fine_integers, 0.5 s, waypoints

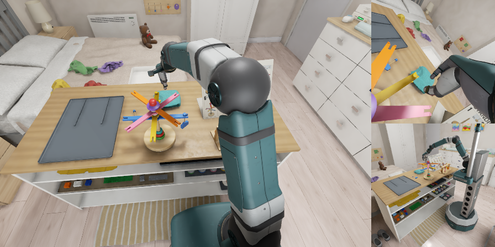R 671 207 1043, 3 1 -100, 95 30 3, 13, tips 15 27 125, 15 67 125, 6 43 74. Base. Head -5 50. Camera 17 166 1525, 64 -6 -77, -10 -100 0
67143,20742,104289,18482,25162,390,1345,1497,2671,12472,1506,6716,12545,640,4317,7406,0,0,0,-960,8727

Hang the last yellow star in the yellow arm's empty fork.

62832,1761,102055,22015,22124,306,1362,1479,2684,12472,1489,6677,12541,629,4350,7367,19,0,-2,-971,8720
